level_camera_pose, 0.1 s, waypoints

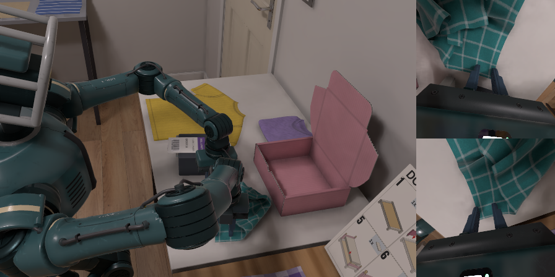R 66 817 659, 0 100 -1, 100 0 0, 28. L 45 817 834, -1 100 0, -97 -1 -24, 26. Base. Camera 830, 2 61 79, 100 -3 0
R516704415500600499600500500028 L511704459499600500403499476026 B500500500

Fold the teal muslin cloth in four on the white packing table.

R516705415500600499600500501026 L512705459499600499403499476026
